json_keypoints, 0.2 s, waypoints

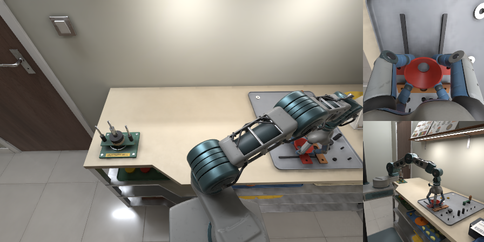R 393 -419 33, 0 0 -100, 68 -73 0, 59, tips 0 -39 157, 39 0 157, 0 39 157, -39 0 157. Base. Head -3 52. Camera 16 159 733, 62 -3 -78, -5 -100 0
{"arm": {"points": [392.8, -419.0, 153.4, 365.6, -390.5, 33.3, 419.7, -448.2, 33.4], "thumb": [0.0, -38.8, 156.9], "index": [38.8, 0.0, 157.2], "middle": [0.0, 39.3, 157.1], "ring": [-39.0, 0.0, 156.9]}, "base": [0.0, 0.0, 0.000], "head": [-0.050, 0.899]}

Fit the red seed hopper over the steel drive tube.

{"arm": {"points": [392.8, -419.0, 153.9, 372.6, -398.1, 33.8, 412.6, -440.8, 33.9], "thumb": [0.0, -31.6, 154.4], "index": [27.1, 0.0, 153.8], "middle": [0.0, 27.8, 153.7], "ring": [-28.3, 0.0, 153.5]}, "head": [-0.049, 0.900]}
